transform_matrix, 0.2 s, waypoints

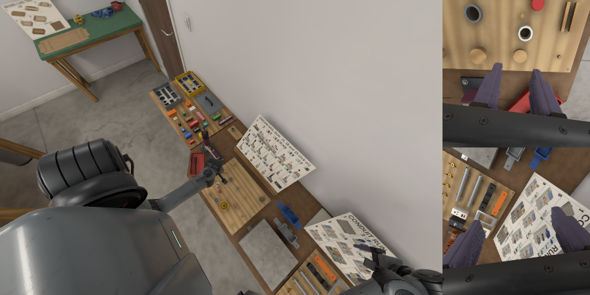R 510 -392 389, 0 0 -100, 74 67 0, 94. L 295 248 113, 0 0 -100, -99 12 0, 39. Base. Camera 195 48 1053, 24 33 -91, 81 -59 0
right matrix: -0.672 0.741 0.001 0.510 0.741 0.672 0.003 -0.392 0.001 0.003 -1.000 0.389; gripper: 0.094
left matrix: -0.123 -0.992 -0.004 0.295 -0.992 0.123 0.001 0.248 -0.001 0.004 -1.000 0.113; gripper: 0.039
base: 0.000 0.000 0.000

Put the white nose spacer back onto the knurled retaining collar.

right matrix: -0.672 0.741 0.002 0.511 0.741 0.672 0.003 -0.392 0.001 0.003 -1.000 0.389
left matrix: -0.062 -0.998 -0.004 0.285 -0.998 0.062 0.001 0.221 -0.001 0.004 -1.000 0.078
